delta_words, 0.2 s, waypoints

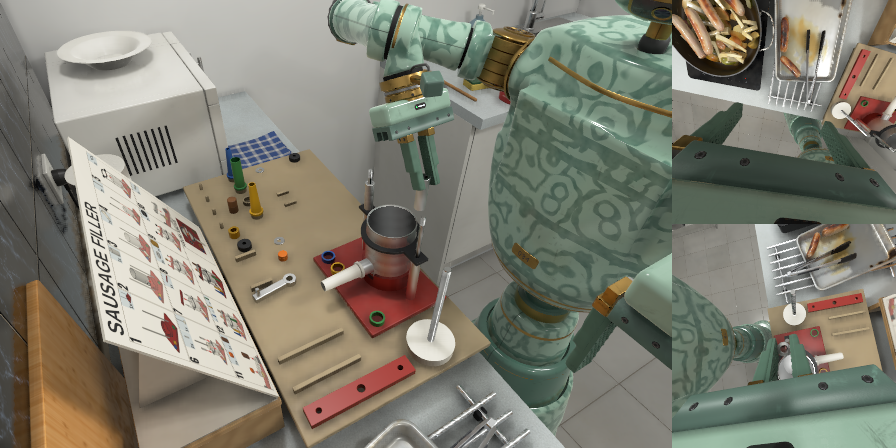R 130 389 528, 25 87 -43, -86 0 -51, 17. L 226 318 138, 0 100 0, -48 0 87, 110. Base. Camera 730, -1 67 74, 100 1 0

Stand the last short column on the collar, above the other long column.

R right 2 down 1 near 2 close 17 L right 0 B500500500
